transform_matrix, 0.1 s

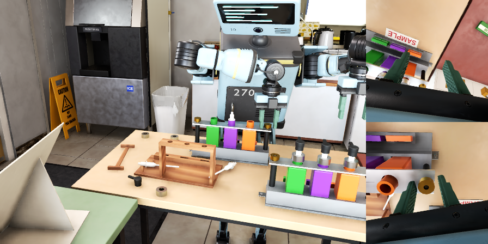R 405 19 152, 0 0 -100, -7 100 0, 40. L 561 250 251, 0 0 -100, 2 100 0, 62. Base. Camera 1571 -187 576, -94 -9 -34, -10 99 0
right matrix: -0.997 -0.074 0.004 0.405 -0.074 0.997 0.001 0.019 -0.004 0.001 -1.000 0.152; gripper: 0.040
left matrix: -1.000 0.015 -0.005 0.561 0.015 1.000 0.001 0.250 0.005 0.001 -1.000 0.251; gripper: 0.062
base: 0.000 0.000 0.000

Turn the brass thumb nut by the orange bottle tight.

right matrix: -0.859 -0.512 0.002 0.405 -0.512 0.859 0.002 0.018 -0.003 0.001 -1.000 0.151
left matrix: -1.000 0.015 -0.005 0.561 0.015 1.000 0.002 0.250 0.005 0.001 -1.000 0.251
